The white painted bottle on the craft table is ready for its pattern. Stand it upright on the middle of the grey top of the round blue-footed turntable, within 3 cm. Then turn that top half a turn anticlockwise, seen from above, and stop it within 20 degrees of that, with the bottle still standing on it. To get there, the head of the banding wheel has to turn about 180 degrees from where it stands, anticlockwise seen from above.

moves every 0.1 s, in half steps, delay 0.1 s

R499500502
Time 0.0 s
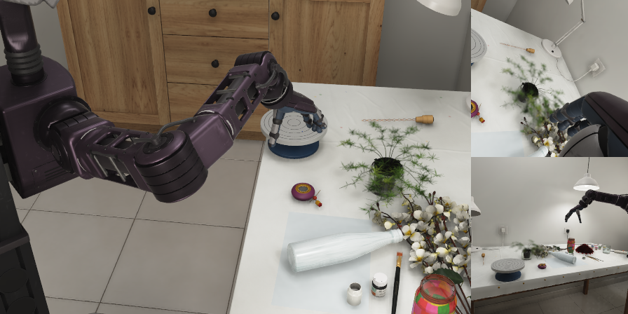C536 R524685524500600500581500559081t513490603i518589604m503590605r489590602l476588586e473649452

hold
Re502500496
Re503496495
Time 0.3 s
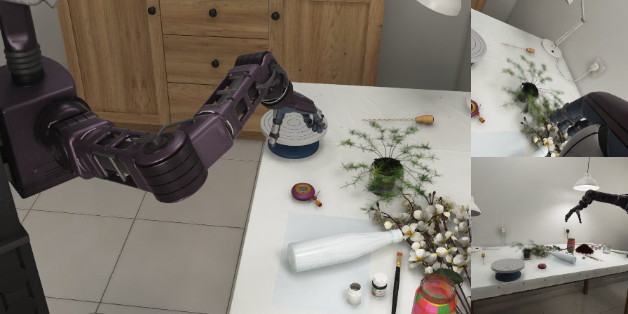C536 R524685524500600500581500559081t513490603i518589604m503590605r489590602l476588586e473649452

Re505492496
R499502502e506490494
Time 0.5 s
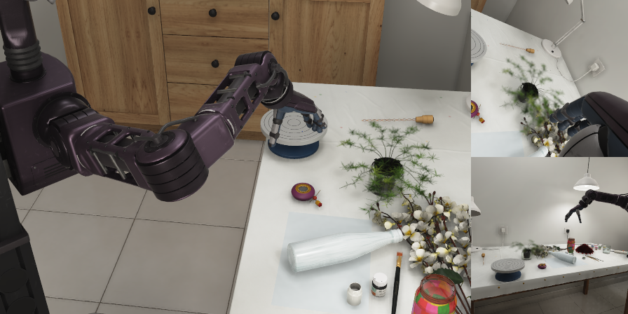C536 R524685524500600500581500559081t513490603i518589604m503590605r489590602l476588586e473648452

Re506488494
Re506488494
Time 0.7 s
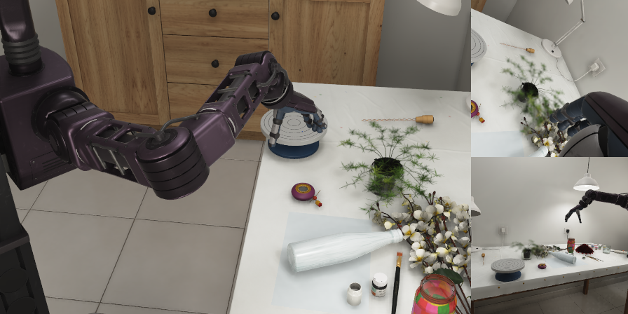C536 R524685524500600500581500559081t513490603i518589604m503590605r489590602l476588586e474647451

Re505490496
Re505492496
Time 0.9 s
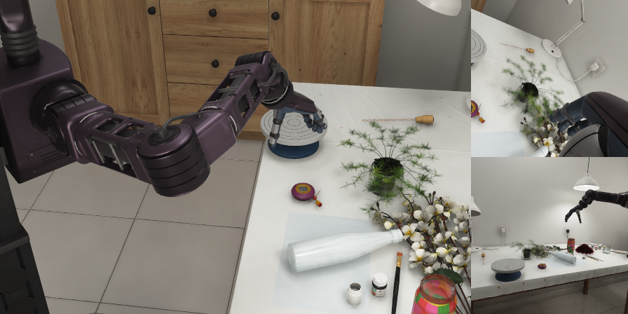C536 R524685524500600500581500559081t513490603i518589604m503590605r489590602l476588586e474645451

R499498502
Re501496498
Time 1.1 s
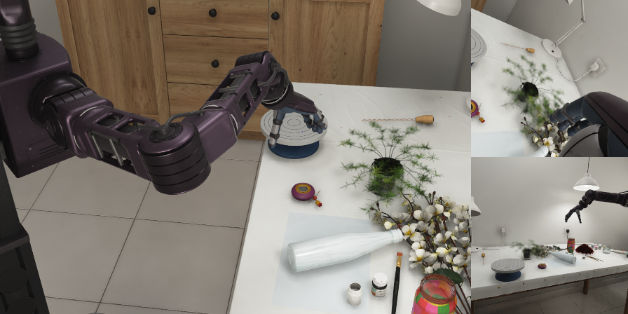C536 R524685524500600500581500559081t513490603i518589604m503590605r489590602l476588586e475644450

hold
hold
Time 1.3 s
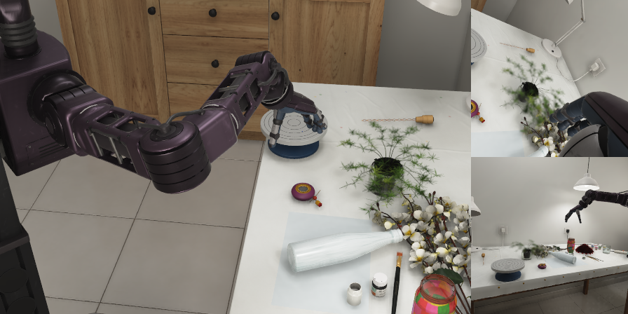C536 R524685524500600500581500559081t513490603i518589604m503590605r489590602l476588586e475643450

hold
hold
R502516501499496497500
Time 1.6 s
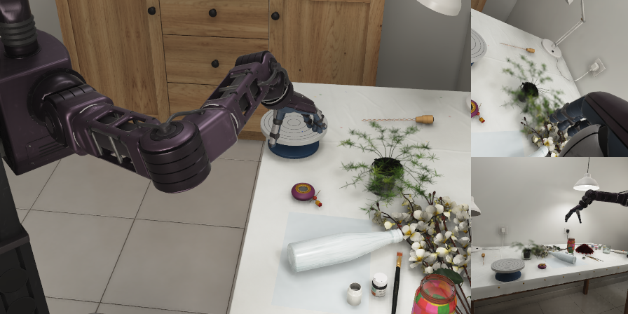C536 R524685524500600500581500559081t513490603i518589604m503590605r489590602l476588586e475643450

R507538499498492495500
R516560495498484490500
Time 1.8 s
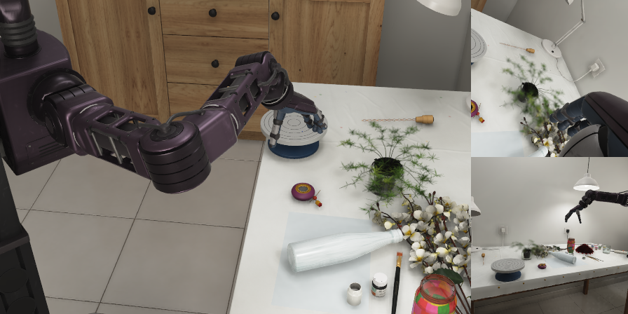C536 R524686524500600500580500560081t513490603i518589604m503590605r489590602l476588586e475644450

R523574494497476485500
R529584493495466479500
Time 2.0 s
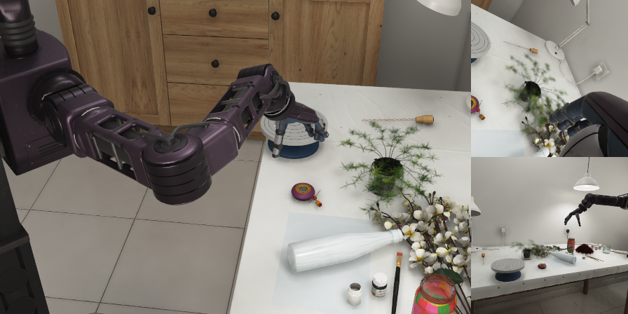C536 R526694523505600499575497566081t513490603i518589604m503590605r489590602l476588586e476655448

R532586492493458476500
R532576490490452476500
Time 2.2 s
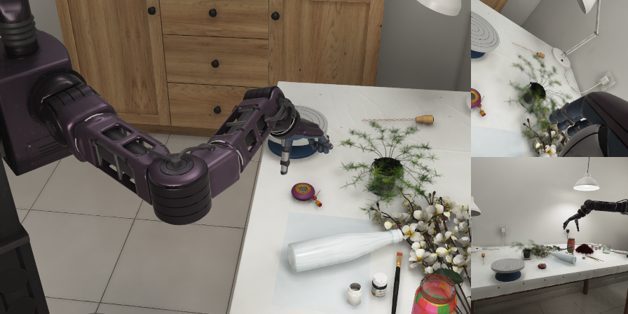C536 R530704522513599498565493575081t513490603i518589604m503590605r489590602l476588586e475655448

R535566489486450479500
R536556488482450486500
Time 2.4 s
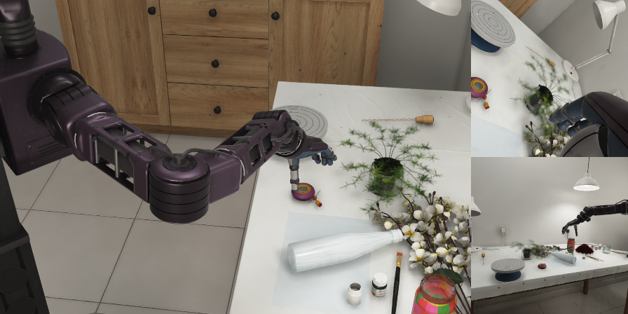C536 R534711521521598498550491586081t513490603i518589604m503590605r489590602l476588586e476662449

R532550490481450492500
R529546493481448501500
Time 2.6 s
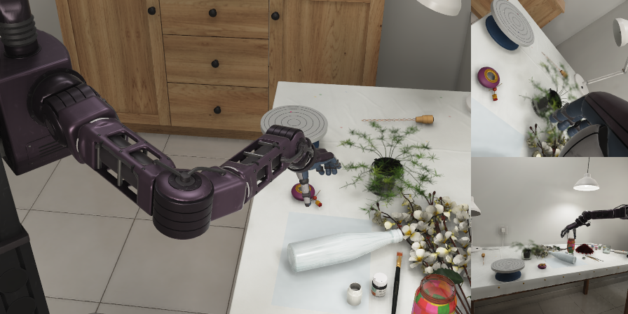C536 R537716520525597496538494592081t513490603i518589604m503590605r489590602l476588586e476668449

R529542493480448508500
R528544494484448514500
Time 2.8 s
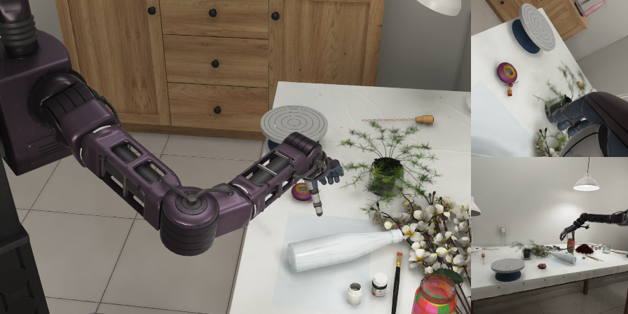C536 R541721519526597495520500598081t513490603i518589604m503590605r489590602l476588586e478678453

R524548497486452518500e541534572
R517554498489460517500e538514565
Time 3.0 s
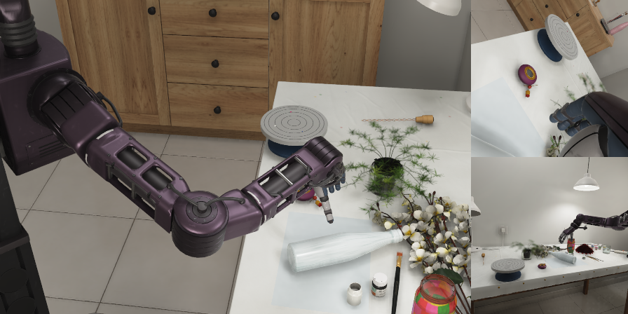C536 R544726518522597494500506600081t513490603i518589604m503590605r489590602l476588586e482685461

R514556496492468514500e532506558
R506550497496482507500e521504536
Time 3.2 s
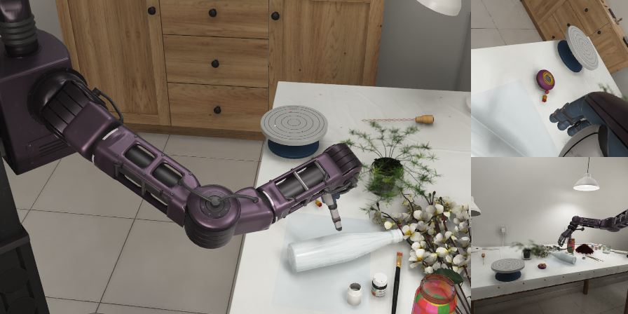C536 R546732518516598493484510598081t513490603i518589604m503590605r489590602l476588586e486687468

R503538499498492504500e509504521
R498522499e504500509
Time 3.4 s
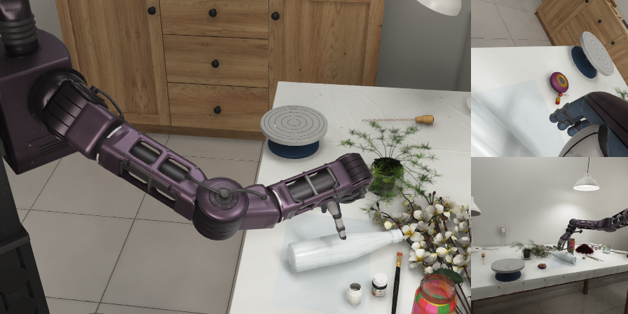C536 R547738518513599493476510597081t513490603i518589604m503590605r489590602l476588586e489687472

hold
hold
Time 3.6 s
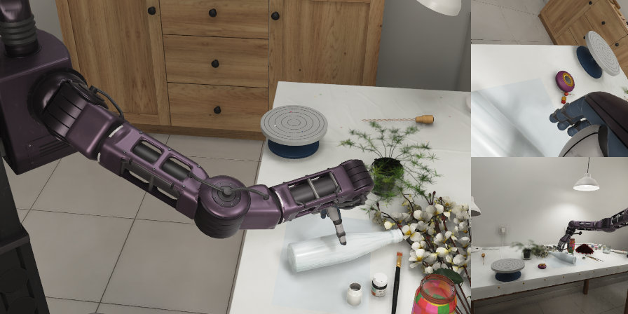C536 R546741518512599493475510596081t513490603i518589604m503590605r489590602l476588586e489687474

hold
hold
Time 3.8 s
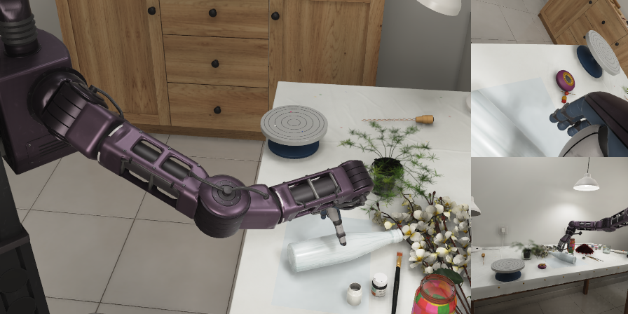C536 R547741517512599493475510596081t513490603i518589604m503590605r489590602l476588586e489687474

hold
hold
R497496501
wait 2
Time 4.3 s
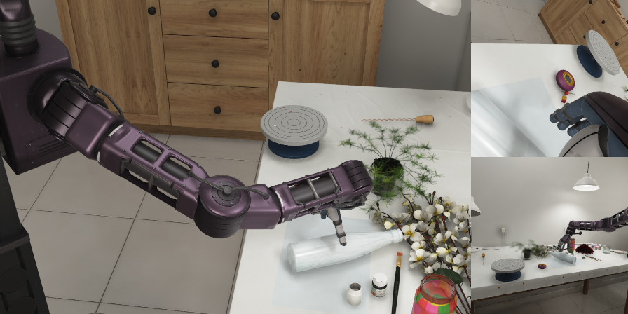C536 R546740517512599493475510596081t513490603i518589604m503590605r489590602l476588586e489687473

hold
R499514502
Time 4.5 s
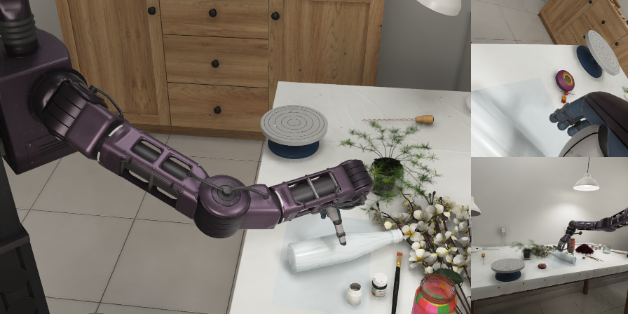C536 R546740517512599493475510596081t513490603i518589604m503590605r489590602l476588586e489687473

R499530502e501506507
R497546501e502510510
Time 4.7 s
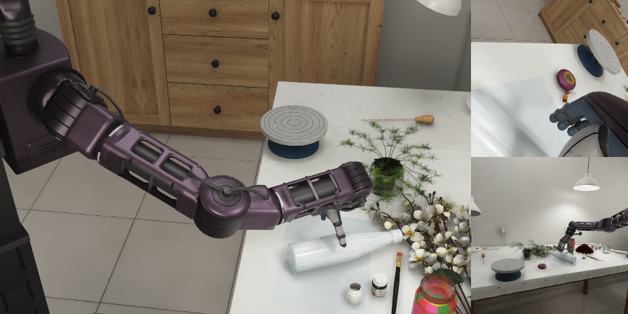C536 R546744517512599493475510596081t513490603i518589604m503590605r489590602l476588586e490688474

R498552499
R497556501
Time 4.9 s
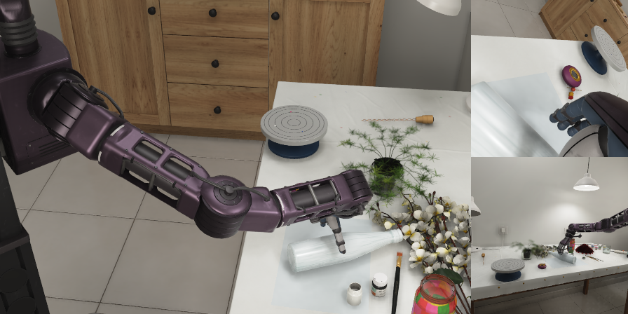C536 R547748517512599493475510596081t513490603i518589604m503590605r489590602l476588586e490688475

R499550502
R499542502
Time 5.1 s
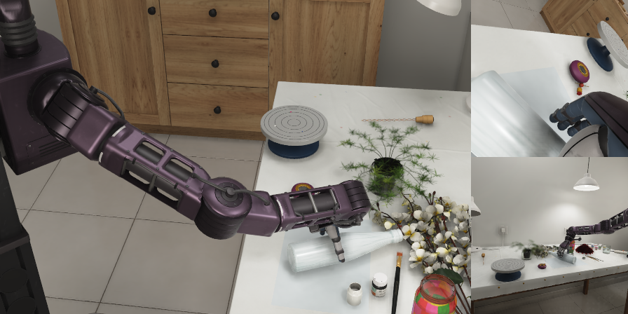C536 R547754517512599493475510596081t513490603i518589604m503590605r489590602l476588586e490691477

R497532501
R497516501
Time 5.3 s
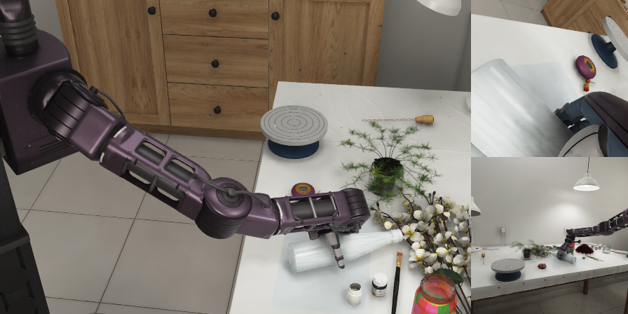C536 R547758517512599493475510596081t513490603i518589604m503590605r489590602l476588586e490693479

R497504501
hold
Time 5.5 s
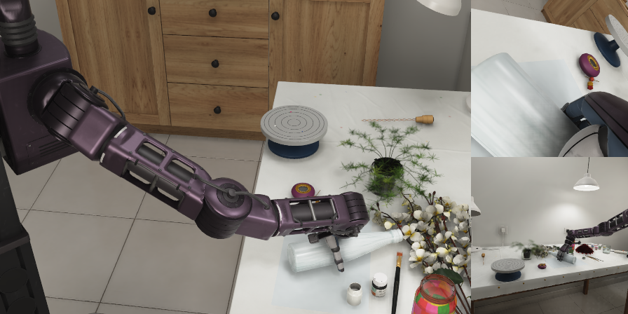C536 R547759517512599493475510596081t513490603i518589604m503590605r489590602l476588586e490694481

hold
Rt500505501i500495501m500495500r500495500l500497502
hold
Ri500494501m500495500r500495500l500497502
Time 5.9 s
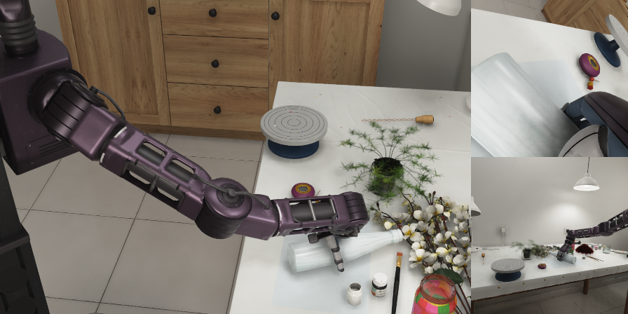C536 R547759517512599493475510596081t513491604i518588605m503589605r489589602l476587586e489694481

Rt500506500i500495500m500495500r500495500l500496502
Rt500506500i500495500m500495500r500495500
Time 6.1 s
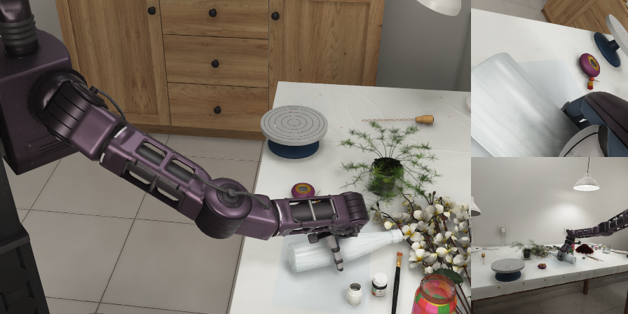C536 R547759517512599493475510596077t513494604i518584605m503585605r490585602l476585587e489694481

Rt500505500i500496500m500495500r500495500l500497502
Rt500505500i500496500m500495500r500495500
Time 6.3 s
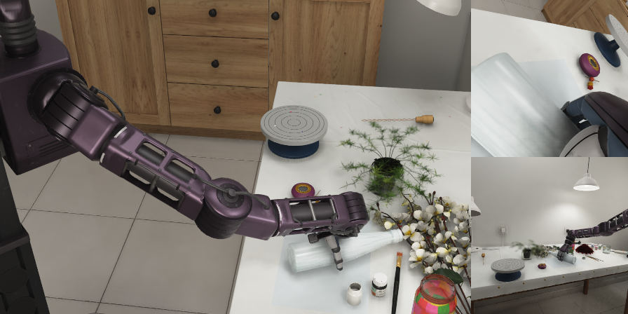C536 R547759517512599493475510596068t513499604i518579605m503581605r490581602l476582589e489694480

Rt500506500i500496500m500495500r500495500l501497501
Rt500506500i500496500m500495500r500495500l501495502
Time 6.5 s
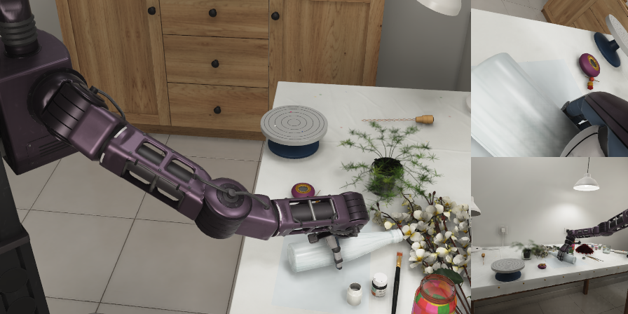C536 R547759517512599493475510596065t513501604i518578605m503579605r490579602l476581590e489694480

Rt500505500i500496500m500495500r500495500l500494502
Rt499500500i500496500m500495500r500495500l499500500
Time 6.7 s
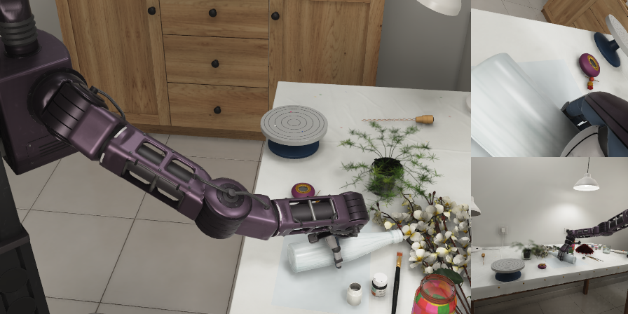C536 R547759517512599493475510596058t513504604i518575605m503575605r490575602l477577591e490694480

Ri500496500m500495500r500501500
Rt500508500i500498500m500499500r500499500l500499500
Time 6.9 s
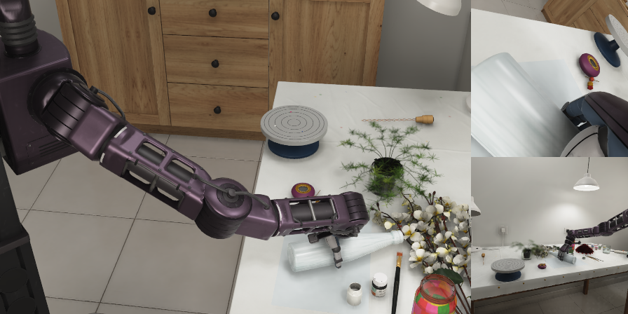C536 R547759517512599493475510596057t513503604i517573605m503573605r490574602l477576591e489694481

Rt501525498i500491500m500496500r500498500
Rt503540491i500483498m500492498r500495500l501496501
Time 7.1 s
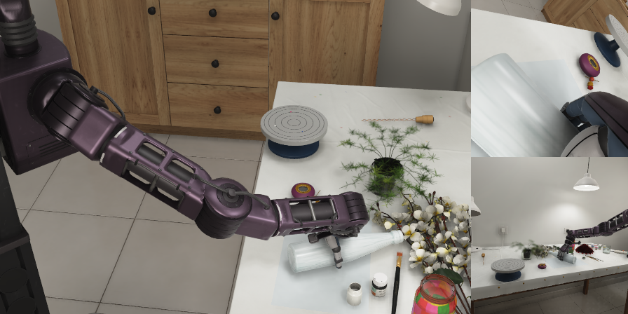C536 R547759517512599493475510596056t513503604i518572605m503572605r490575602l476576591e489694481

Rt503541489i500479497m500488498r500494500l500497501
R497490501t503540488i499477496m500486497r500493500l500496501
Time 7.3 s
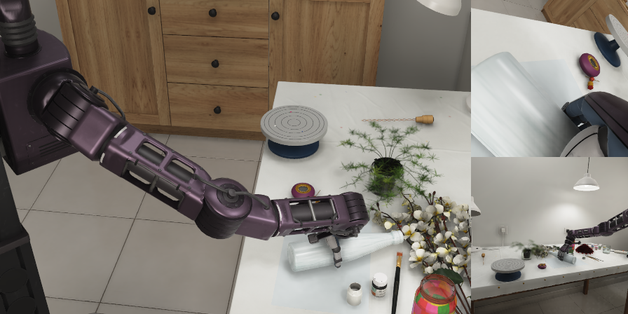C536 R547759517512599493475510596051t514508604i518572605m503573605r489574602l477575592e489694481

R496476503
R497458505t501539488l501497501
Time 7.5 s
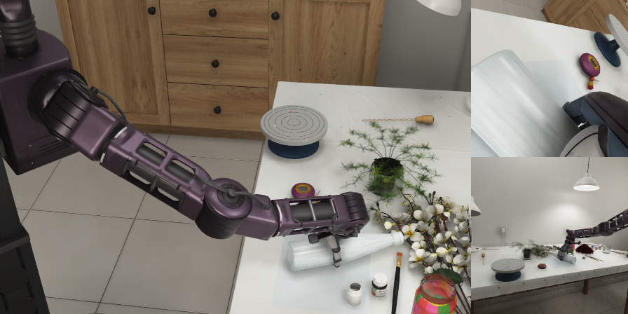C536 R547759517512599493475510596051t515509604i517572605m503572605r489574602l476574592e489694480

R497442510499500497500t499539488
R495426518501502494500
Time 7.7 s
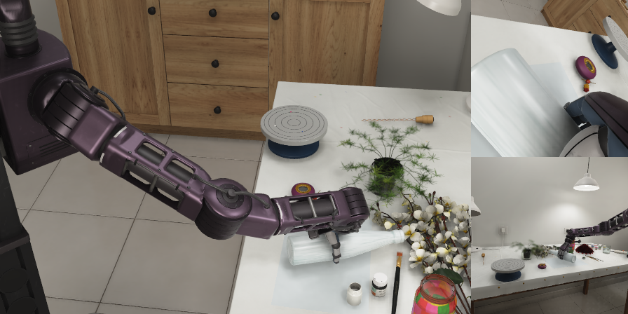C536 R547755518512599493475510596050t516509604i516572605m503572605r489573602l476573592e489692478

R493414530503506486500i501477497l502499500
R492410545503510477500
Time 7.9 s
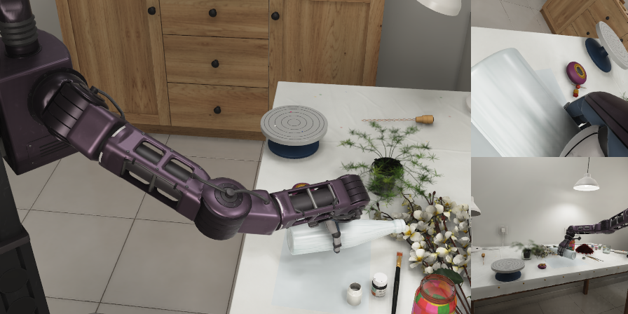C536 R546748520514599493476511596050t516509604i516572605m503572605r489573602l476574592e489690475

R488410561504512468500
R484416577505514462500e496468473
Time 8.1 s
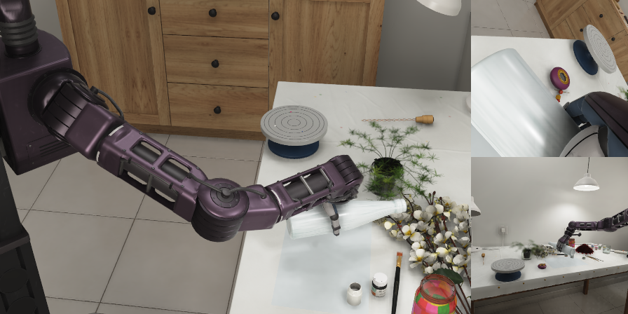C536 R546739524522597493480512597050t515509604i517572605m503572605r489573602l477574592e488686470

R482426588506516460500t498540488r501494499
R482434597505514457500
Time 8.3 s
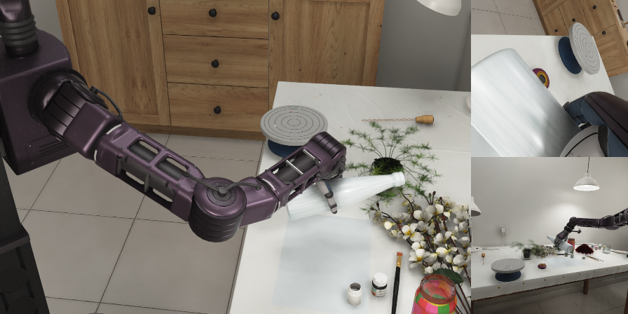C536 R545730532535593492487513598050t515509604i518571605m503572605r489573602l477574592e488683467

R482444602504512454500
R482454602504512454500
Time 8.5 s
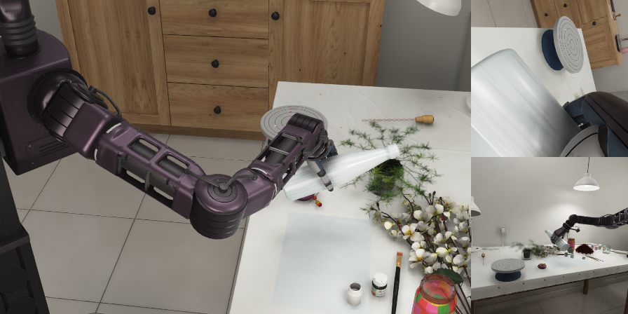C536 R544723542549587491495513599051t514509604i518571605m503572605r490574602l477575592e489682469

R483460604502510454500
R485466605502506454500
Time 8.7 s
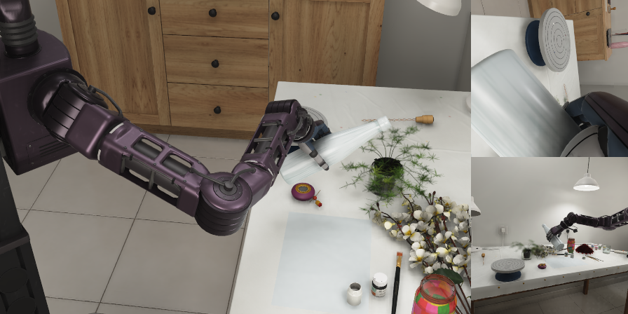C536 R543718552562578490501512599051t514509604i518571605m503572605r490574602l477575592e490686474

R486472608500504453500
R485476610500502453500
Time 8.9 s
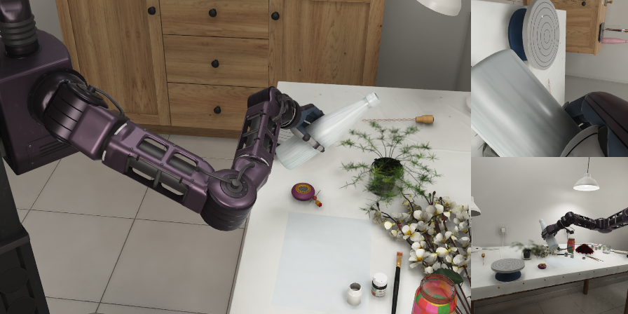C536 R542714564574566488506511599051t514509604i518571605m503572605r490574602l477575592e492691483

R484482611500500453500
R484490611500498453500
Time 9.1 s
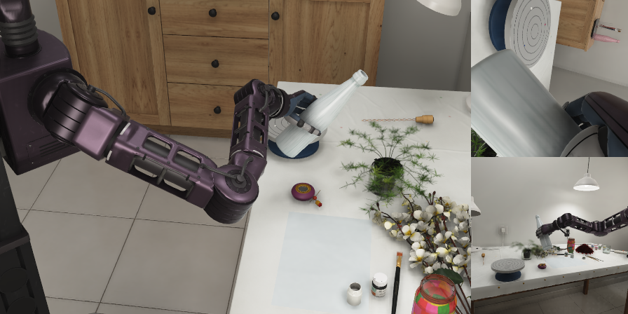C536 R541711578586549488509509599051t514509604i518571605m503572605r490574602l477575592e492698499

R484496614500494453500
R484500614502492454500
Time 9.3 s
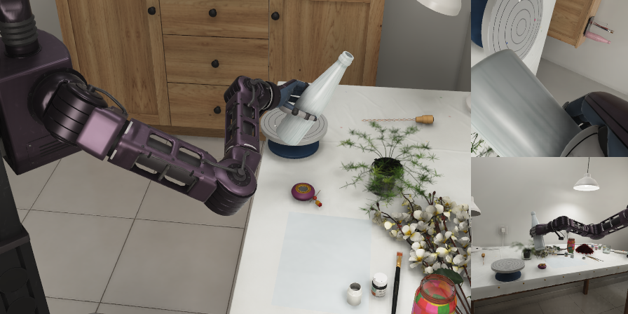C536 R540709587592538488510507599051t514509604i518571605m503572605r490574602l477575592e491700504

R485506612503492456500
R486514608503490461500t498540488m501487498r501493500l500497501
